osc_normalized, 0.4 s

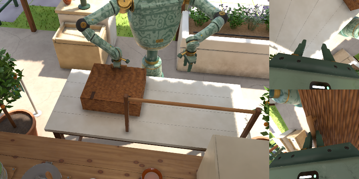R 128 -317 178, -37 18 -91, 83 -37 -41, 14. L 447 92 335, 0 -1 -100, -100 -1 0, 54. Base. Camera 1574 -593 1474, -66 18 -73, 27 96 0

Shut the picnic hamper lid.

[0.003, -0.003, -0.026, -0.004, -0.006, -0.013, 0.82, 0.000, 0.000, 0.000, 0.000, 0.000, 0.000, 0.02, 0.000, 0.000, 0.000]
